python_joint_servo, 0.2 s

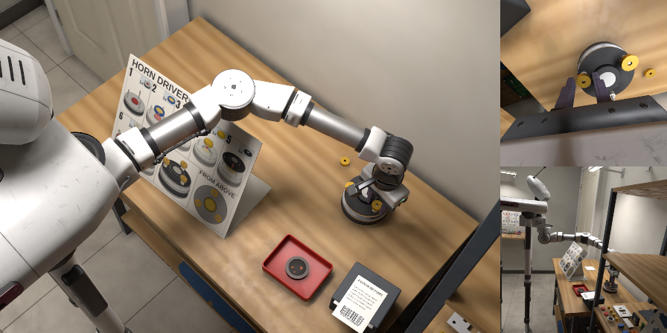R joints 5 96 105 67 79 79 118, 752 -383 896, 1 0 -100, 14 99 1, 33. Torso joints 673. Base. Camera 62 -655 2195, 36 37 -85, 70 -72 -1
arm.servo_j([0.080, 1.673, 1.825, 1.170, 1.386, 1.380, 2.066])
arm.gripper.move(0.033)
torso.move(0.673)
base.move(0.000, 0.000, 0.000)

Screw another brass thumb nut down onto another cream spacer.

arm.servo_j([0.085, 1.675, 1.833, 1.167, 1.380, 1.377, 1.901])
arm.gripper.move(0.039)
